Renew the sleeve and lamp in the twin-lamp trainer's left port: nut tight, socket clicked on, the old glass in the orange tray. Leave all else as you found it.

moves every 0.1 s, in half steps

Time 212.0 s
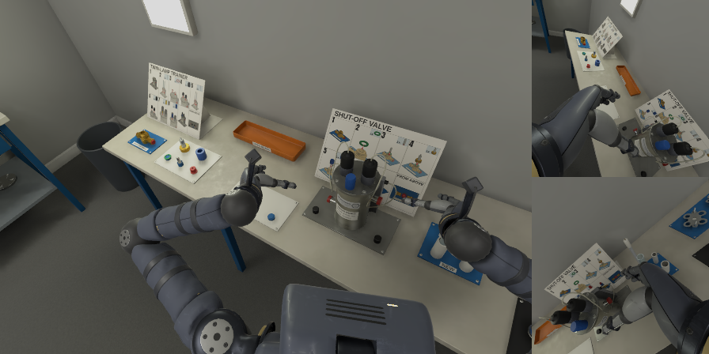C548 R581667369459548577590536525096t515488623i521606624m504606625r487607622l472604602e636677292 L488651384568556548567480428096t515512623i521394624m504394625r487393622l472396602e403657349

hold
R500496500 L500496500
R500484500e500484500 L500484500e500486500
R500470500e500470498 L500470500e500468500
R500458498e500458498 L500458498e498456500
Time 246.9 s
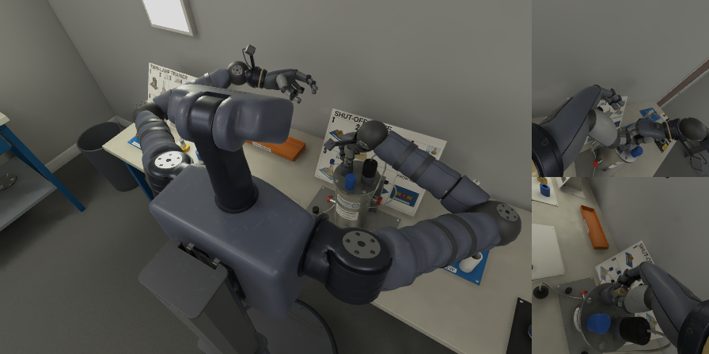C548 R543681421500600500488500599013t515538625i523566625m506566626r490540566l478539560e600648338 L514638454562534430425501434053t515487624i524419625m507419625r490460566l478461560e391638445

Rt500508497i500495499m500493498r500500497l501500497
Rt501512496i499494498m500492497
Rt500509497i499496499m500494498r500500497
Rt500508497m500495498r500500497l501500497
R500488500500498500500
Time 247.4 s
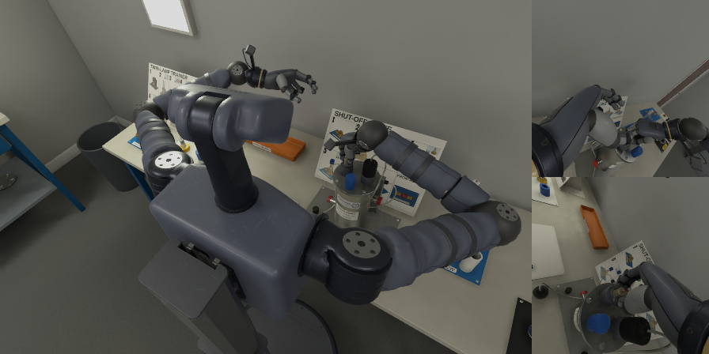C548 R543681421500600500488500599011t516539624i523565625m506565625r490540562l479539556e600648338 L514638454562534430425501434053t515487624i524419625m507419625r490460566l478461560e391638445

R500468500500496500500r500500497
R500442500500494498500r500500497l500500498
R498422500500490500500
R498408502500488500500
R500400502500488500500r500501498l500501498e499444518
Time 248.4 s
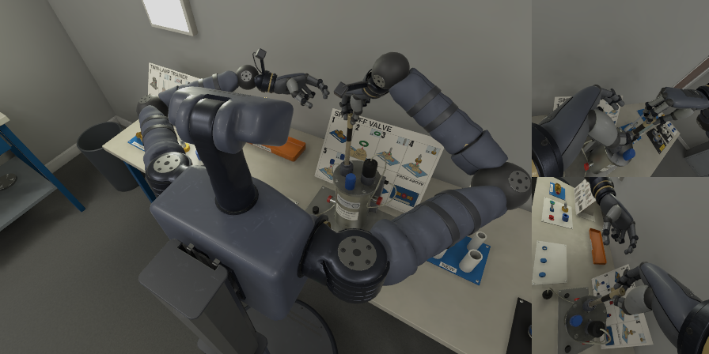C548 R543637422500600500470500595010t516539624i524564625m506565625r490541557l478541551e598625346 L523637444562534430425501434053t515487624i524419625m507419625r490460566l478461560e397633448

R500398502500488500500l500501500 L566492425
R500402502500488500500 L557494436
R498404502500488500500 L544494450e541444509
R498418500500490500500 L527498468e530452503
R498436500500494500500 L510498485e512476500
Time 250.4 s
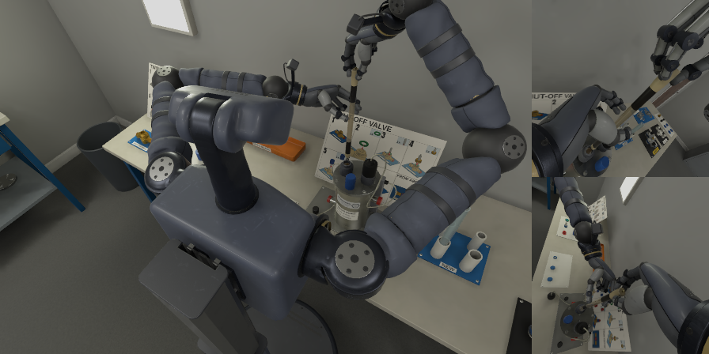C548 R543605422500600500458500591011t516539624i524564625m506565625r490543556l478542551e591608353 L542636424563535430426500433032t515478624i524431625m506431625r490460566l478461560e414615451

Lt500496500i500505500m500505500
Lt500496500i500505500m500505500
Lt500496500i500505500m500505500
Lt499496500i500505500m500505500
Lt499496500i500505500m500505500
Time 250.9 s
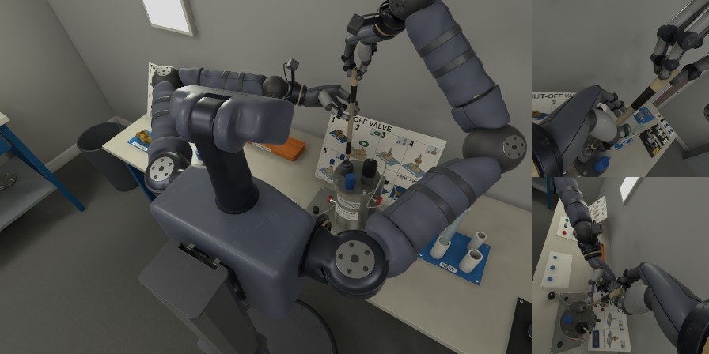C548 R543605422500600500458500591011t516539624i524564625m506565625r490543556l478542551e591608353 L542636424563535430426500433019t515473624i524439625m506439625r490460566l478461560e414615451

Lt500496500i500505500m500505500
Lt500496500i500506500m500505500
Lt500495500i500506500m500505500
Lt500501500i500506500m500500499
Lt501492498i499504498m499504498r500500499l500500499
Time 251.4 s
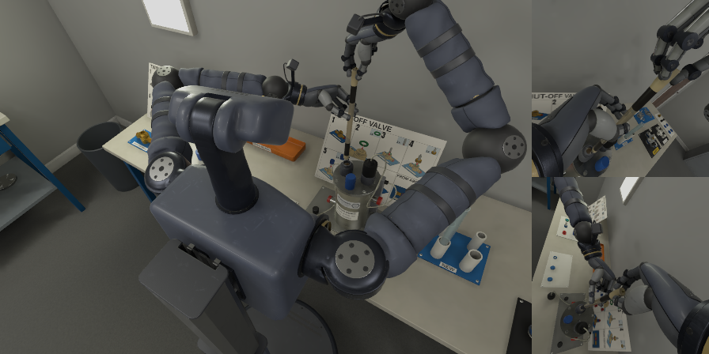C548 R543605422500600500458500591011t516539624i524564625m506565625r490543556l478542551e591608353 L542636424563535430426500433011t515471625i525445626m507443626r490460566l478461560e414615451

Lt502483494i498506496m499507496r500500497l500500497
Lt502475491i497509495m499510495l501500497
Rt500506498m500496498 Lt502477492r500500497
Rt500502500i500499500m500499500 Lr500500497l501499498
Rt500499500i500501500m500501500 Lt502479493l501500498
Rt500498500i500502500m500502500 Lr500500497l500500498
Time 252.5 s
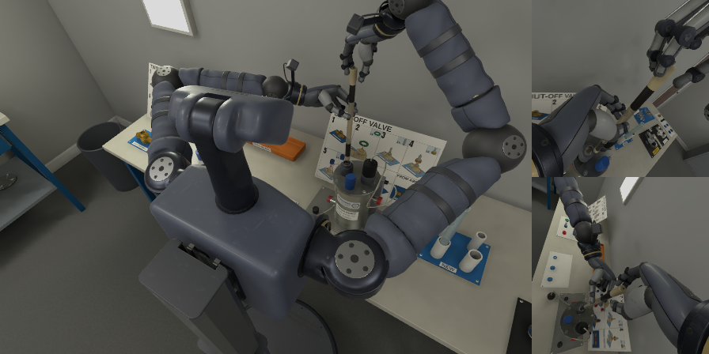C548 R543605422500600500458500591037t515525624i524576626m506576626r490542559l478541553e591608353 L542636424563535430426500433008t515468624i524445625m506444625r490459558l479459553e414615451

Rt500490500i500504500m500504500r500500504l500499503 Lr499499499l500499498
Ri500498500m500499500l500500502
Rr500500502l500500502
Rt500499500r500500502 Lr500498499
Rr500500502
R500498500r500500502l500500502
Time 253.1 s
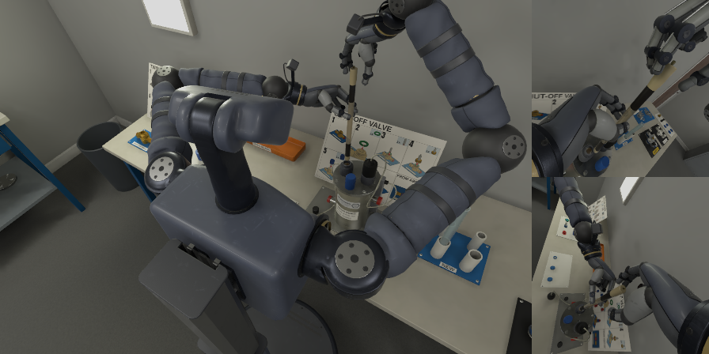C548 R543605422500600500458500591050t515514624i524579626m506580625r490541564l478540558e591608353 L542636424563535430426500433008t515468624i524445625m506444625r490457556l478458551e414615451

R500490500
R498480500r500499501l501500501
R498474500r500499501l501499501
R502476498498500502500 L495500503
R521490493497504508500 L476500521504500503500
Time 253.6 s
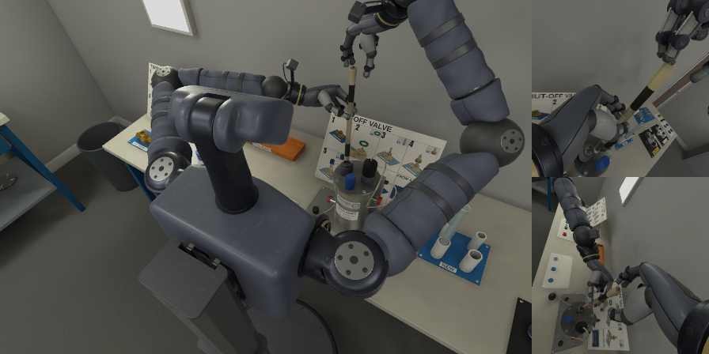C548 R543600422499600499458500591050t515514624i524579626m506580625r490540566l479539560e589605354 L541636425563535430426500433008t515468624i524445625m506444625r490457556l478458551e414615451

R542504488496510515500 L453502541507498507500
R561512485492514523500 L432504560511498510500
R570516483489514529500 L419506574514498512500
R570518483489516531500e529534460 L414512584516498517500e428520479
R563522484491516531500e526534464 L415520588519496519500
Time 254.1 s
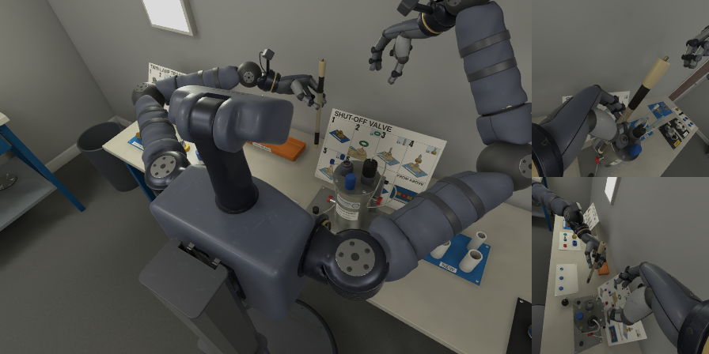C548 R559604418474596493471499596050t515514624i524579626m506580625r490540566l479539560e596613346 L520639444559551437428499431008t515468624i524445625m506444625r490457556l478458551e397623447

R554528488493514533500e523540467 L421534589521496522500
R545532495493512533500 L431546592523496524500
R536538502493512533500 L437554593525496524500
R527544506495510534500 L439558594525496524500t500480492m500510495
R521546509497510534500 L439558594525494524500
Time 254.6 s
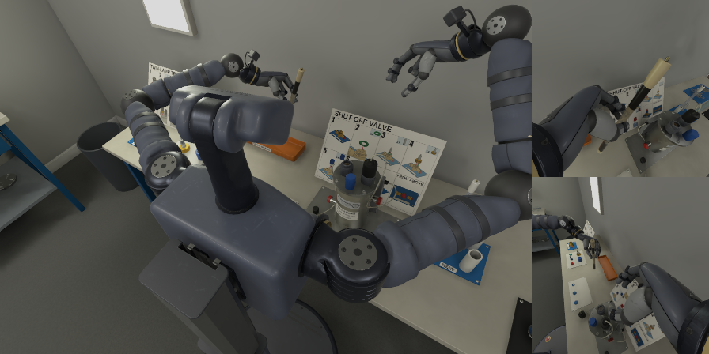C548 R569613418444583492482498598050t515514624i524579626m506580625r490540566l479539560e601626339 L501654470548574453431499428008t515468624i524445625m506444625r490457556l478458551e388626443

R519546507497512534500 L441556592526494526500e494500497
R517544505497512534500 L441556592526494526500e500498500
R519546507499510534500 L441556592526494524500e504502503
R519548509499510534500 L441560592525494524500e506500503
R519548509497512534500 L441560592524496526500e511500506
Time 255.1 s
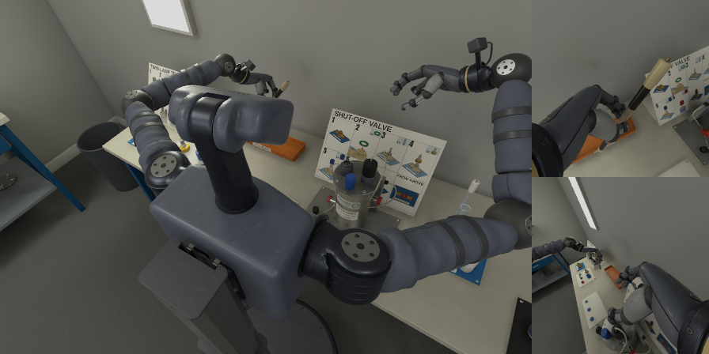C548 R573625420420560497494496600050t515514624i524579626m506580625r490540566l479539560e603640332 L484671496529592475435500424008t515467623i524445625m507444625r490457556l478458551e388627443

R517546507497512534500 L443560592526496526500
R517546505497510534500 L447564589526494526500
R517546505497510532500 L459580581528492527500
R515542506497510530500 L477596569532492529500
R511534506498506524500 L500610553533494532500
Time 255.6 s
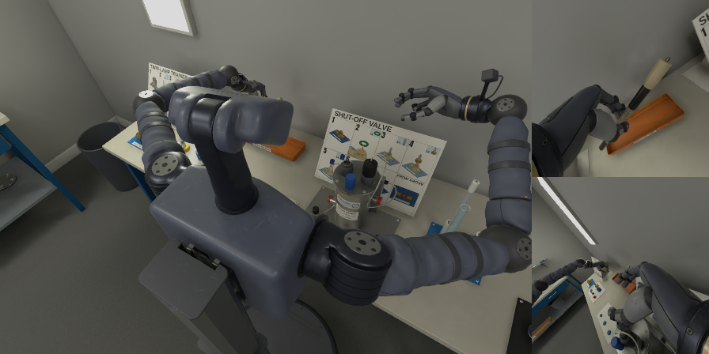C548 R577636422406534504504499600050t515514624i524579626m506580625r490540566l479539560e602653326 L471693519504600501439503421008t515467623i524445625m507444625r490457556l478458551e394630447

R508526503497504518500 L520618538533494532500e565526524
R504514503498504510500e499508492 L528624529532494529500e579536523
R502504500 L531624523528494527500
R500500498500500500500 L524618514523496520500
L517608509516498513500
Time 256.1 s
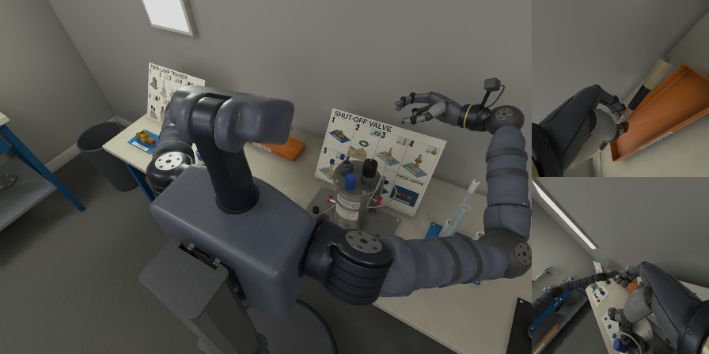C548 R578639423404528506506500600050t515514624i524579626m506580625r490540566l479539560e601656324 L476726527478595524441507419008t515467623i524445625m507444625r490457556l478458551e414642452

L510586504509498506500
L506562499
L503532496
L502510498t501481494m498512495
hold
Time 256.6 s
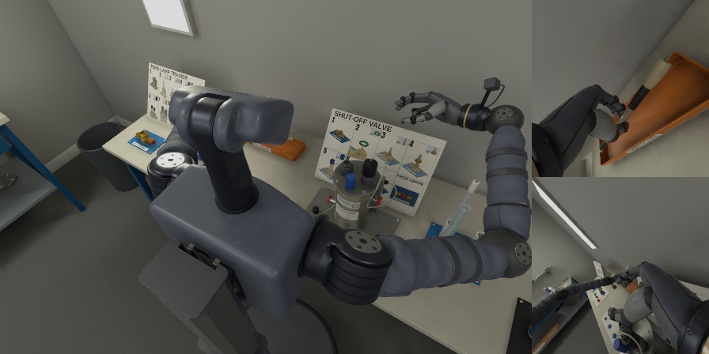C548 R578639423404528506506500600050t515514624i524579626m506580625r490540566l479539560e601656325 L477737528477594527442509419008t515468624i524445625m506444625r490457556l478458551e420652451

hold
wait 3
L502498500
hold
hold
hold
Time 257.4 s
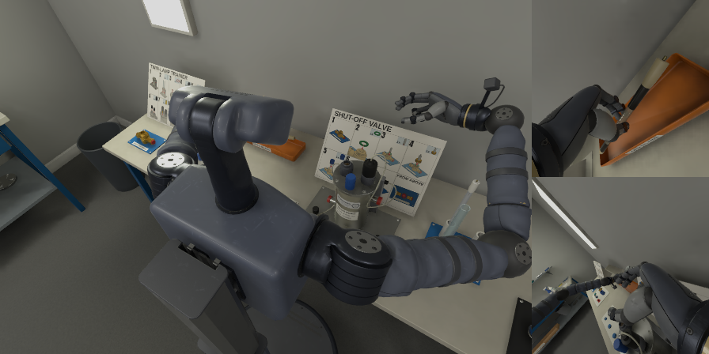C548 R578639423404528506506500600050t515514624i524579626m506580625r490540566l479539560e601656325 L477737528477594527442509419008t515468624i524445625m505445625r490457556l478458551e421652451

L503506494505502507500e510498502
L504512490510504514500
L504518488513506518500
L502526488513506518500
L503534492508502511500
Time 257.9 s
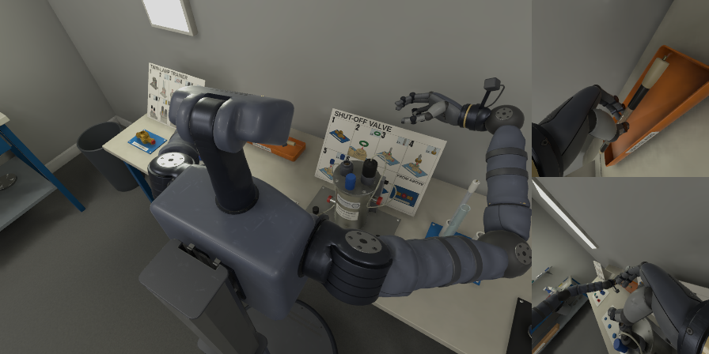C548 R578639423404528506506500600050t515514624i524579626m506580625r490540566l479539560e601656325 L477740526469588534438508422008t515468624i524445625m505445625r490457556l478458551e424654451

L501540496503500507500
L500540498
L498538500
L500534500
L500528500
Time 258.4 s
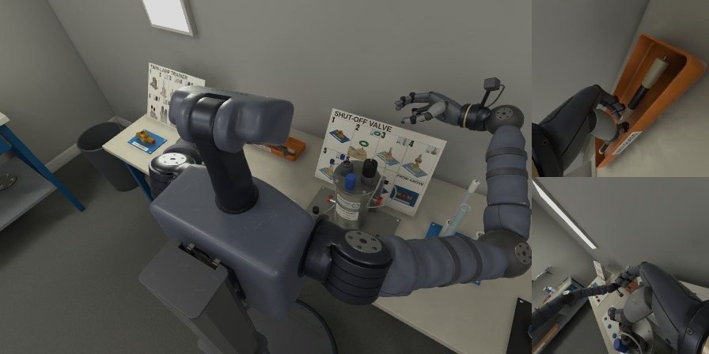C548 R578639423404528506506500600050t515514624i524579626m506580625r490540566l479539560e601656325 L477751526465586537437507422008t515468624i524445625m505445625r490457556l478458551e430662448

L500516498t500480493i498509497m500511494
hold
hold
hold
Lt500490497i499504498m499506497
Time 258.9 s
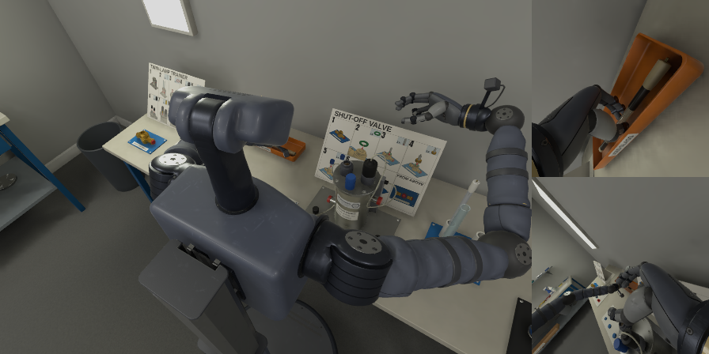C548 R578639422404528506506500600050t515514624i524579626m506580625r490540566l479539560e601656325 L478752526465586537438508422008t515468624i523446625m506445625r490457556l478458551e431663448

Lt500499500i500499500m499500500
Lt500501500i500498500m500499500
Lt500503500i500497500m500497500
Lt501504500i500495501m501497500
Lt501509500i501487501m500490500r500501502l500501501
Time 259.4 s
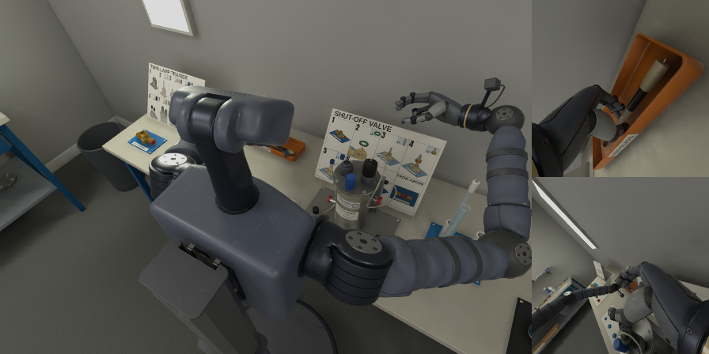C548 R578639423404528506506500600050t515514624i524579626m506580625r490540566l479539560e601656325 L478752526465586537438508422011t514469624i523444625m506441625r490457556l478458551e431663448

Lt501513500i501483500m500487499r500500504l501502505
Lt501514501i501482500m500491500r500501504l500501504
Lt502513500i500486500r500503504l501502504
Lr500503504l500501504
Lt502501500i500498500m500501500r500501506l501501505
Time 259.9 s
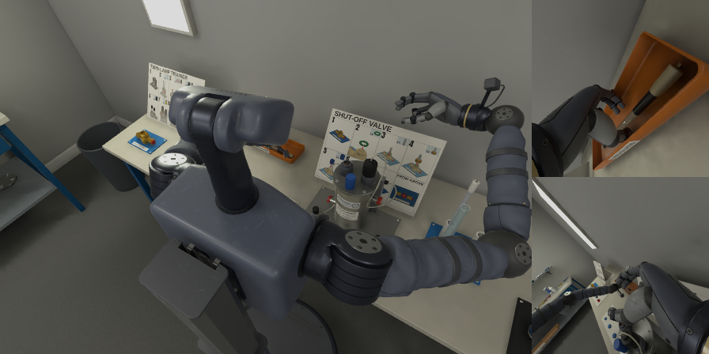C548 R578639423404528506506500600050t515514624i524579626m506580625r490540566l479539560e601656325 L478753526465586537437507422039t514481624i524424625m506430625r490460562l479461556e431663448

Lt501496501i500503501
L498488498t500495501
L498458500i500504500r500500501e478466513
L498424500500500498500t500499500e462442520
L499400494496502497500t501491498i500505499m500504499r500500499l500500499e448430520
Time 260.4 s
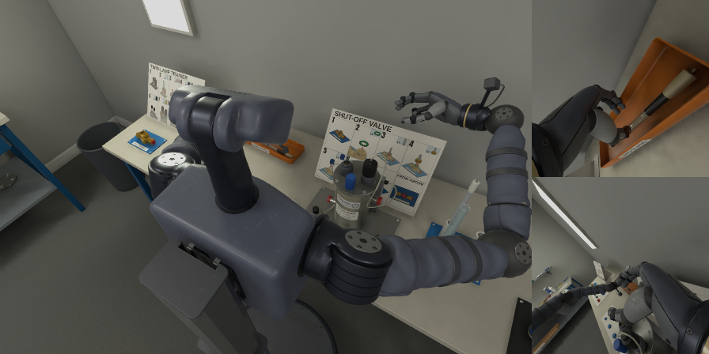C548 R578639423404528506506500600050t515514624i524579626m506580625r490540566l479539560e601656325 L478747526465586537437508422032t515476625i524427625m506431625r490460566l479461560e426656450

L499388480491504494500t500499500i500503500m501500500r500501500l500499500e439424517
L500384464484508487500t500494499m500503499r500500499l500500499e426420508
L498386451478510484500t499504501m500498501r500500501l500500501e417424497
L497386443475512482500e421428489
L499386441473514481500
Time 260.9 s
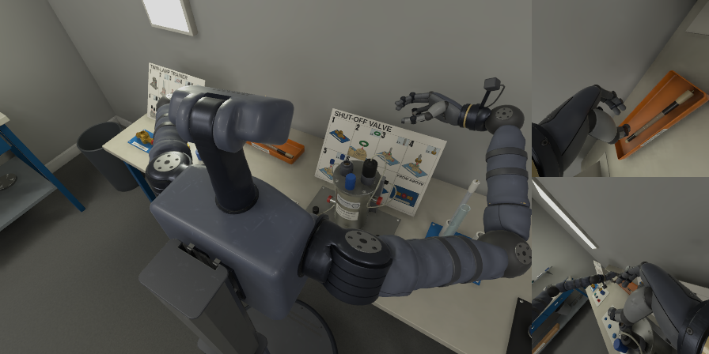C548 R578638423404528506506500600050t515514624i524579626m506580625r490540566l479539560e601656325 L478714515478594526432504427028t515474624i524430625m506432626r490460566l479461560e406636451

L499388441473514481500m500499500
L503390440473512481500
L508390438475514482500l500500499
L519402430478516484500
L539420419481516489500e489472492
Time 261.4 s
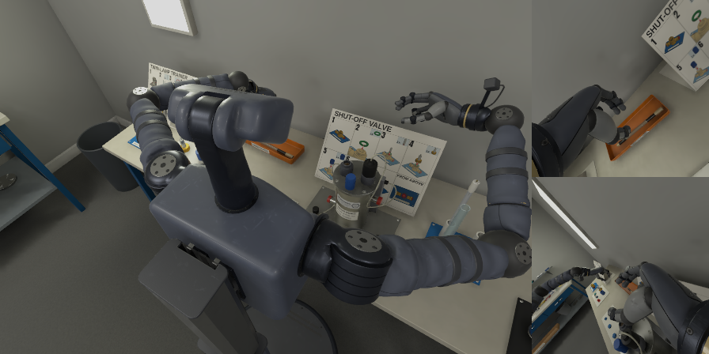C548 R578639423404528506506500600050t515514624i524579626m506580625r490540566l479539560e601655325 L481685497497600506424501436030t515476625i524430625m506431626r490460567l478461560e391626445

L559444410487518494500e508474501
L574464404494518497500e527482510
L580476403498518500500e544486517
L582480406498520500500e552482518
L580482405498520500500e562478518
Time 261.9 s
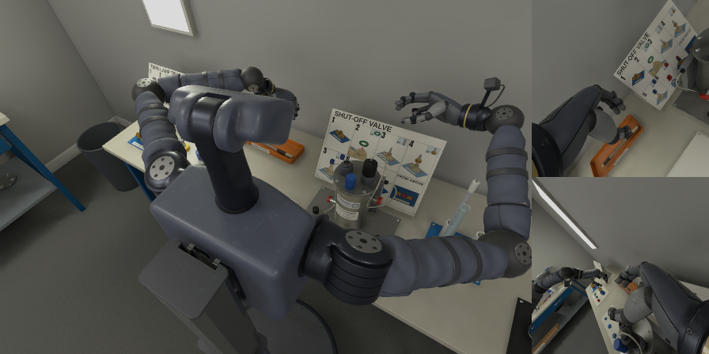C548 R578639423404528506506500600050t515514624i524579626m506580625r490540566l479539560e601656325 L500674471500600500414500450030t514476625i524430625m506431626r490460567l478461559e399620448

L580482405500518500500
L580482405500518500500
L580480405500518500500
L580480403498518500500e586474508
L580482403498518500500e591474502
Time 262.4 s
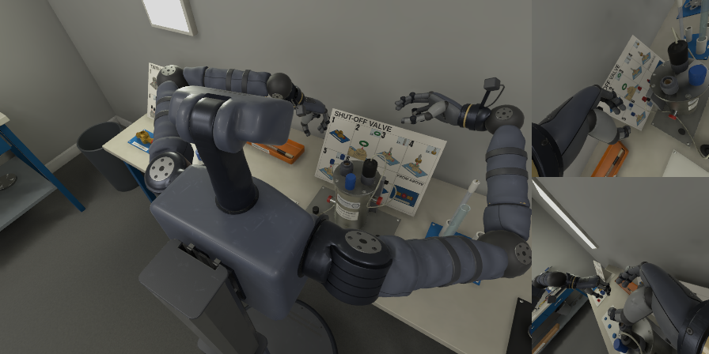C548 R578639423404528506506500600050t515514624i524579626m506580625r490540566l479539560e601656325 L522669445499600500406499466030t514476625i524430625m506431626r490460567l478461559e420614452

L579486407500518498500e591482498
L577492413500518498500e592486492
L566506425500516500500
L553526448500514500500
L535530469498512498500
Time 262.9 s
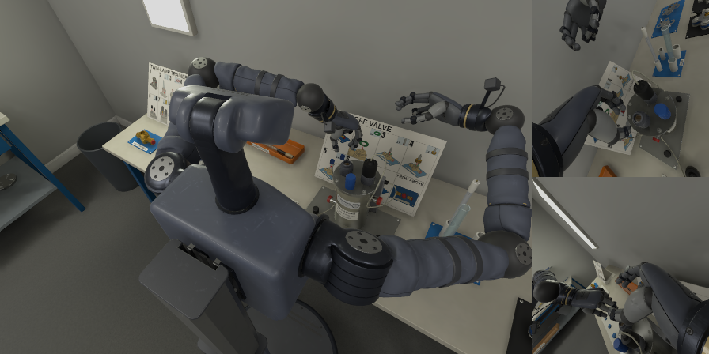C548 R578639422404528506506500600050t515514624i524579626m506580625r490540566l479539560e601656325 L542670424499600501402499481030t514476625i524430625m506431626r490460567l478461559e444612450

hold
L500502498
hold
hold
hold
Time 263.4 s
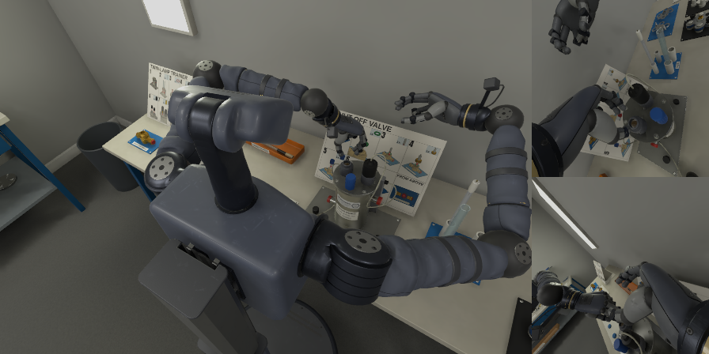C548 R578638423404528506506500600050t515514624i524579626m506580625r490540566l479539560e601656325 L544672422500600500401500483030t514476625i524430625m506431626r490460567l478461559e446613450

L500514502t501504500i500496500m500496500
L500526502t501512500i500488500m500488500
L498532502t500512500i500488500m500488500
L498532500
L500532500
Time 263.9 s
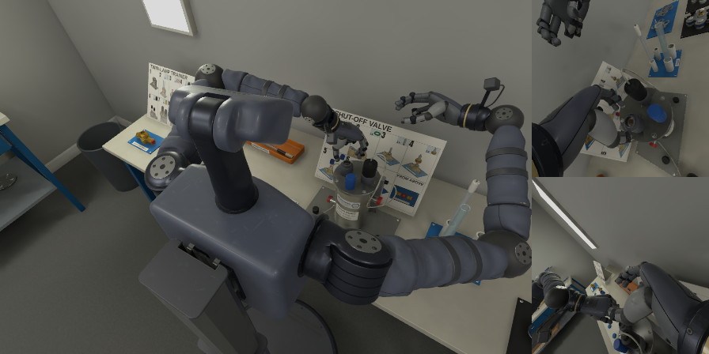C548 R578639423404528506506500600050t515514624i524579626m506580625r490540566l479539560e601656325 L543678423500600500401500483053t515487625i524419625m506419626r490460567l478461559e446617451

L500532500502500502500
L500532500
L498532500e504512501
L498532500e504512501
L500526500e504512501
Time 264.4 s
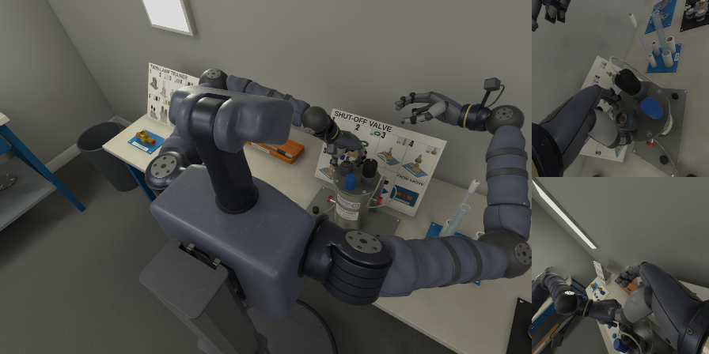C548 R578639423404528506506500600050t515514624i524579626m506580625r490540566l479539560e601656325 L543687423499600500401499483055t515488625i524418625m506418626r490460567l478461559e447621451

L500516500
hold
hold
hold
Lt500491500i500508500m500509500
Lt500487500i500512500m500512500
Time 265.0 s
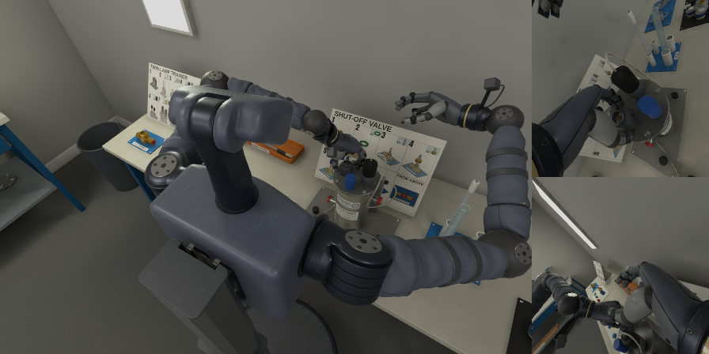C548 R578639423404528506506500600050t515514624i524579626m506580625r490540566l479539560e601656325 L543689423499600500401499483048t515485625i524422625m506422626r490460567l478461559e448622451

Lt500487500i500512500m500513500
Lt500488500i500512500m500511500
Lt501490498i500502499m500504498r500500499
Lt502475492i499509497m499511495r500500497l501499498
Lt504461484i498516494m499517491
Lt504461484m499518492r500500497l501500497
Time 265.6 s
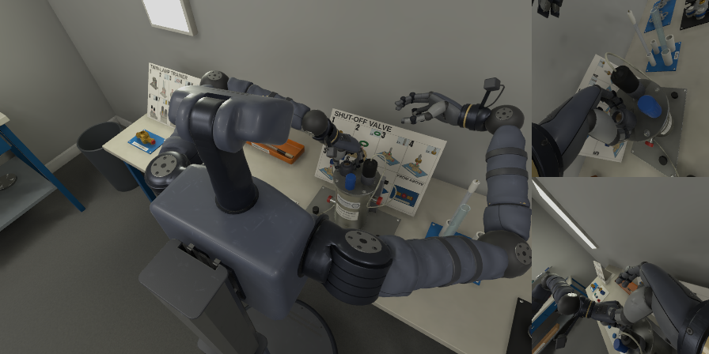C548 R578639423404528506506500600050t515514624i524579626m506580625r490540566l479539560e601656325 L543689423499600500401499483034t515478624i524429625m506429625r490460564l479460558e448623451

Lt504460484i497520495m499521492r500500497l500500498
Li497520494r500500497l500500498
L500500500500476500500m500521492r500500497l500500498e506524501
L500500502500432500500r500500497l500499498
L500500502500400500500t503463486i498518495m500519493l500499498
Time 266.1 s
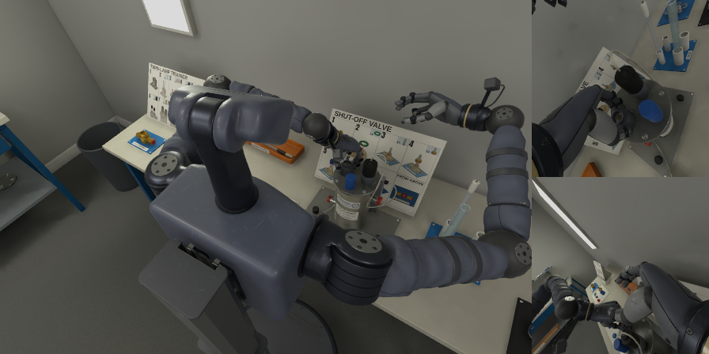C548 R578638423404528506506500600050t515514624i524579626m506580625r490540566l479539560e601656325 L543689423499600500408499461033t515478624i524430625m506429625r490460560l479460554e450626451

L500500500502390500500t502469490i498515496m499517494r500499497l500499498
L499500504502388500500t508466488i498515496m499520493l500499498
L497500504502390500500t509462485i498518495m499522491r500499498l500499498e592498454
L496500501502416500500t507465488i498516496m499519493l500499498
L498500500502458500500t506466488i497515496r499499499
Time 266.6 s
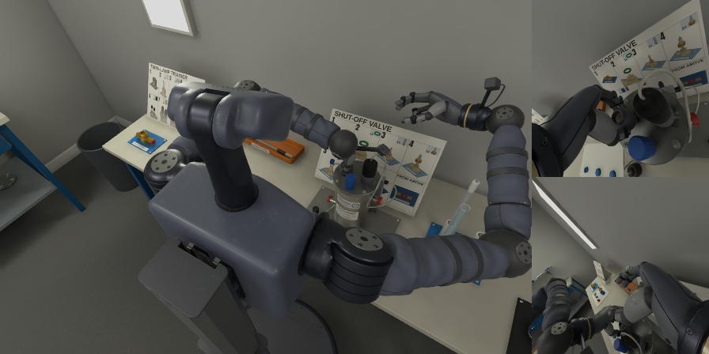C548 R578639423404528506506500600050t515514624i524579626m506580625r490540566l479539560e601655324 L544689423500600500479500402033t514478624i525430625m506429626r490459557l478458551e472628442

Lt505471490i497513496m499516494
Lt505471491r499499499
Li498514496r500499499
Lt501485497i499507499m500508498
Lt499500500i500501500m500500501r500500501
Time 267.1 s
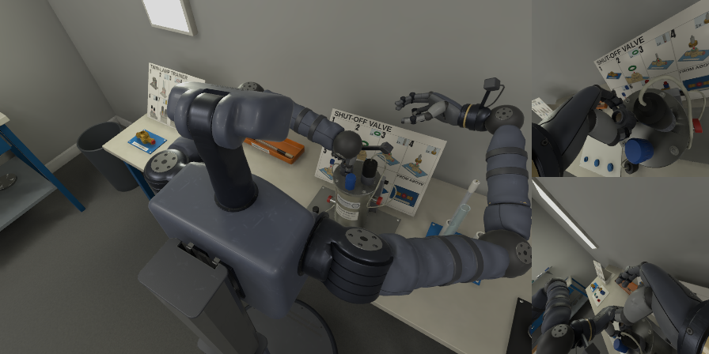C548 R578639423404528506506500600050t515514624i524579626m506580625r490540566l479539560e601655324 L544689423500600500484500401034t516478624i524429625m506429625r490458556l478458551e473628441

Lt499501500i500499500m500498500r500501501
L498500500t499502500i500498500m500497500
Lt499503500i500497500m500496500
Lt499508500i500492500m500493500r500500502l500501501
Lt500511500i500488500m500491500r500501504l501502505
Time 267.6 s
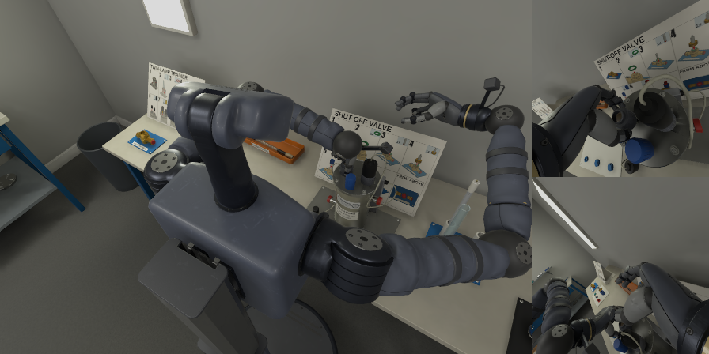C548 R578639423404528506506500600050t515514624i524579626m506580625r490540566l479539560e601655324 L543689423500600501484500401044t515483625i524424625m506423626r490459557l478458551e473628441

Lt500508500i500492500m500493499l500501504
Lr500501506l501502504
Lt501505500l500501504
Lt501505499r500500504l501501504
Lr500500502
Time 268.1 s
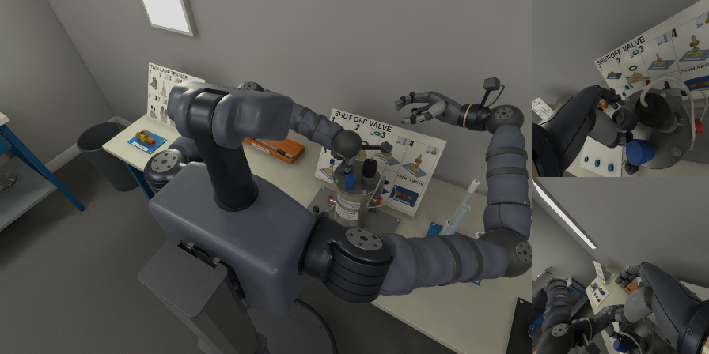C548 R578639423404528506506501600050t515514624i524579626m506580625r490540566l479539560e601655324 L543689423499600501484500401056t515487625i524416626m506416625r490460564l478461558e473628441

Lt501506499r500500502
Lt501507500l500500501
L501498494500520500500t501507500
L501498494500554500500t501508500
L499498496498578500500
